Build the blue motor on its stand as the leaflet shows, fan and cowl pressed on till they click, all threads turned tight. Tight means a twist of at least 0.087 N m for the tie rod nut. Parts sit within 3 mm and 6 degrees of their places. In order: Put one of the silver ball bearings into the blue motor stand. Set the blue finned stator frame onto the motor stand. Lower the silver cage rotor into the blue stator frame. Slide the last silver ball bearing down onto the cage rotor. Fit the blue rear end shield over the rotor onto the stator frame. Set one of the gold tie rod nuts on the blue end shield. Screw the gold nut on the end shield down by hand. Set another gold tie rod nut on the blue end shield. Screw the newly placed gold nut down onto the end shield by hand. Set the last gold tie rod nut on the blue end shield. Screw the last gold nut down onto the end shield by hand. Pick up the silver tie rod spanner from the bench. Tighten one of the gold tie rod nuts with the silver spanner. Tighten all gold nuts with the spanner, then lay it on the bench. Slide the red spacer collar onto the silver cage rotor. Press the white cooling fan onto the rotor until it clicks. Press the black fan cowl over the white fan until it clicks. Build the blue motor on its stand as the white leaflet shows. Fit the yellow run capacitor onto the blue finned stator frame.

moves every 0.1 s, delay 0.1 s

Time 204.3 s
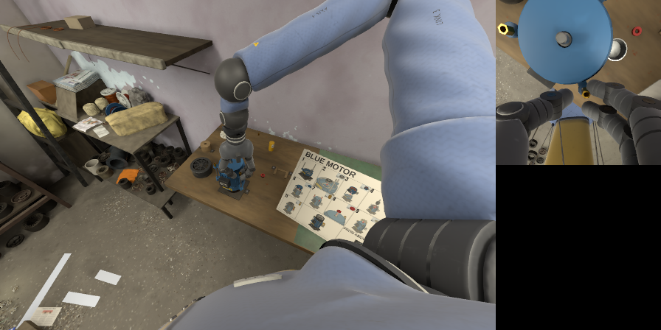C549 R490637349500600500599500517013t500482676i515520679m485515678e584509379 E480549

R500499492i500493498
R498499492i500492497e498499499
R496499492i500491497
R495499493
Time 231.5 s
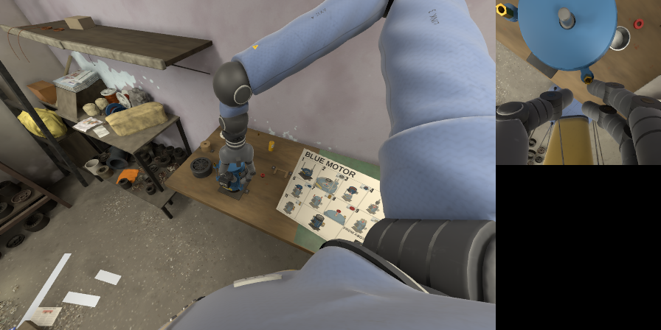C549 R489637345500600501598500517014t500482676i515521680m485516678e580509380 E480549

R504499494i500487495e510500498
R515499505i500499499e526504495
R514499515i500506502e529505495
R500499522i500507503e513504498
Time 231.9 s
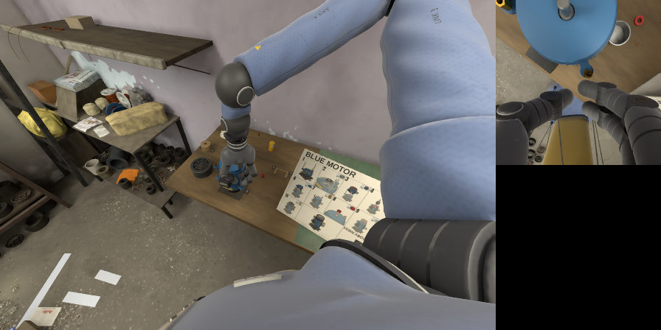C549 R493637346500600500598500518008t500482676i515510675m485516678e587509378 E480549

R487498517i500505502
R485498502
R490499493
R497499494500500500500
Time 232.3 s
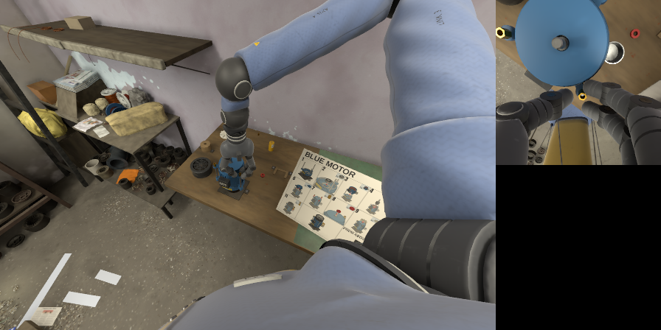C549 R489637351500600500598500518012t500482676i515518678m485516678e583509379 E480549

R501499494
R504499493i500495499
R504499492
R502499492i500493498
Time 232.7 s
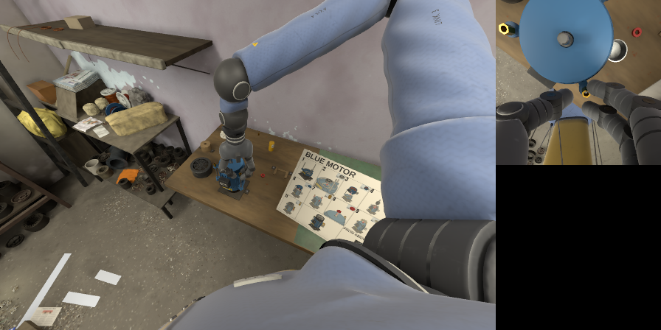C549 R490637349500600500598500518013t500482676i515520679m485516678e584509379 E480549

R500499493i500493498
R499499493i500492498
R497499492
R496499492i500490497
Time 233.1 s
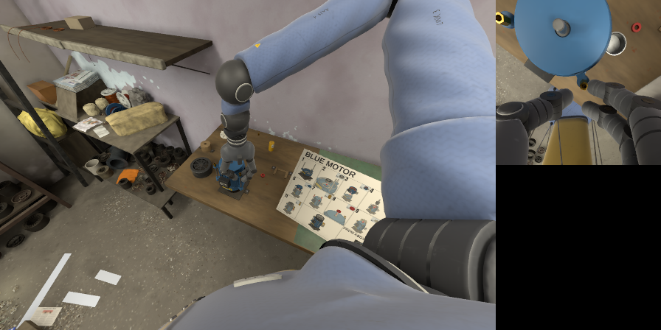C549 R490637347500600500598500518013t500482676i515520679m485516678e583509379 E480549

R495499494
R493499496i500489496
R494499494
R497499490i500487495
